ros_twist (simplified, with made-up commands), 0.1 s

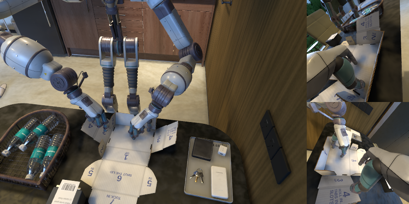R 635 32 145, 0 0 -100, 54 84 0, 54, tips 21 7 153, 22 110 155, 8 54 93. L 585 226 22, -1 0 -100, -61 79 0, 46, tips 21 -12 154, 20 -103 154, 8 -54 91. Base. Camera 1261 336 910, -72 -5 -70, -7 100 0

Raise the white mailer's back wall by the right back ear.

right_twist: {linear: {x: 0.094, y: 0.021, z: -0.028}, angular: {x: 0.05, y: 0.05, z: 0.48}}
right_gripper: {position: 0.040}
right_thumb: {thumb_x: 0.001, thumb_y: 0.031, thumb_z: 0.001}
right_index: {index_x: 0.001, index_y: -0.035, index_z: -0.001}
right_middle: {middle_x: 0.000, middle_y: 0.000, middle_z: 0.000}
left_twist: {linear: {x: 0.000, y: 0.000, z: 0.000}, angular: {x: 0.00, y: 0.00, z: 0.00}}
left_gripper: {position: 0.047}
left_thumb: {thumb_x: 0.000, thumb_y: 0.000, thumb_z: 0.000}
left_index: {index_x: 0.000, index_y: 0.000, index_z: 0.000}
left_middle: {middle_x: 0.000, middle_y: 0.000, middle_z: 0.000}
cmd_vel: {linear: {x: 0.000, y: 0.000}, angular: {z: 0.00}}
